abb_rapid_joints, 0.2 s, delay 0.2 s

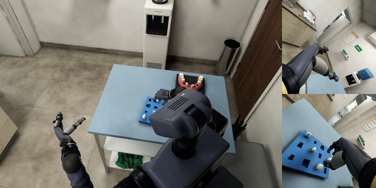R joints -2 22 17 125 39 -81 -30, 467 -322 952, 22 -11 -97, 87 48 14, 24, tips 15 20 124, 15 74 125, 6 43 74, -10 40 66, -21 39 59. L joints 11 18 14 139 40 -66 87, 510 217 1229, 58 -81 -5, -81 -58 5, 96, tips 15 12 123, 21 -106 124, 4 -106 125, -13 -107 122, -28 -104 102. Torso joints 766. Base. Camera -101 321 1997, 50 -43 -75, -64 -77 1
T_ROB_R: MoveAbsJ [-1.9,21.7,16.6,124.6,38.9,-81.1,-29.7], vmax, fine, tool0;
T_ROB_R: g_MoveTo 24.2;
T_ROB_R: Set_thumb [14.8,19.6,124.2];
T_ROB_R: Set_index [15.4,74.3,125.5];
T_ROB_R: Set_middle [6.4,43.3,73.8];
T_ROB_R: Set_ring [-9.9,40.0,66.0];
T_ROB_R: Set_little [-21.0,39.4,59.1];
T_ROB_L: MoveAbsJ [11.3,18.1,14.5,139.4,39.6,-66.0,86.6], vmax, fine, tool0;
T_ROB_L: g_MoveTo 96.0;
T_ROB_L: Set_thumb [15.1,12.0,123.1];
T_ROB_L: Set_index [21.1,-105.6,124.2];
T_ROB_L: Set_middle [4.0,-106.2,125.3];
T_ROB_L: Set_ring [-12.6,-106.9,121.5];
T_ROB_L: Set_little [-28.1,-104.4,102.2];
Set_torso [765.8];
Set_base [0.0,0.0,0.0];

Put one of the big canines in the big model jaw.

T_ROB_R: MoveAbsJ [0.3,14.8,2.7,127.9,26.7,-80.5,-25.8], vmax, fine, tool0;
T_ROB_R: g_MoveTo 24.3;
T_ROB_R: Set_thumb [14.9,18.9,124.2];
T_ROB_R: Set_middle [6.3,43.5,73.6];
T_ROB_R: Set_ring [-10.0,39.9,66.0];
T_ROB_R: Set_little [-20.7,39.4,59.2];
T_ROB_L: MoveAbsJ [11.5,18.2,14.5,139.4,39.6,-66.1,86.7], vmax, fine, tool0;
Set_torso [764.9];
Set_base [0.1,0.0,0.0];
